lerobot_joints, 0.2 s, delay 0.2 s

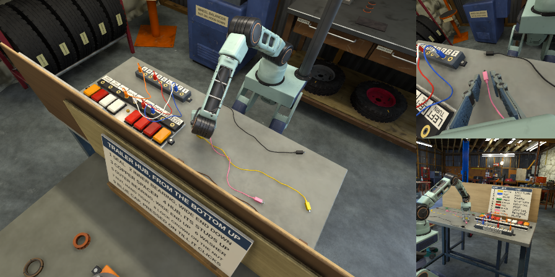R joints 11 48 17 80 -35 102 -20, 432 -129 35, -66 -44 -61, -55 83 0, 28. Torso joints 249. Base. Camera 1034 275 836, -50 -31 -81, -56 83 3
{"j1.pos": 11.1, "j2.pos": 48.5, "j3.pos": 16.6, "j4.pos": 80.3, "j5.pos": -34.8, "j6.pos": 102.4, "j7.pos": -19.6, "grip.pos": 20, "t1.pos": 249.4, "forward.pos": 0.0, "left.pos": 0.0, "turn_left.pos": 0.0}

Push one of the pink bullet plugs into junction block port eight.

{"j1.pos": 12.3, "j2.pos": 47.9, "j3.pos": 16.5, "j4.pos": 82.6, "j5.pos": -34.5, "j6.pos": 100.1, "j7.pos": -19.3, "grip.pos": 20, "t1.pos": 249.4, "forward.pos": 0.0, "left.pos": 0.0, "turn_left.pos": 0.0}
